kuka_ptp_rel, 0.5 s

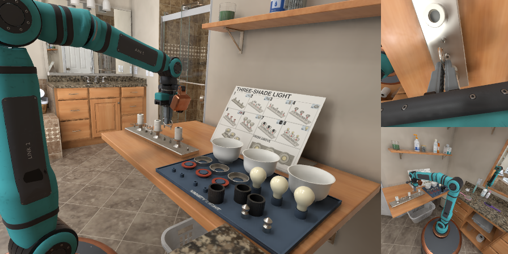R joints -39 -6 111 0 76 102, 466 327 917, -1 -1 -100, 89 46 -1, 5. Base. Camera 299 -630 1156, 26 93 -26, 96 -26 5

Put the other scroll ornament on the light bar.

PTP_REL {A1 -0.31, A2 0.31, A3 1.10, A4 -0.16, A5 -1.67, A6 -0.17}
GRIP(0.0)
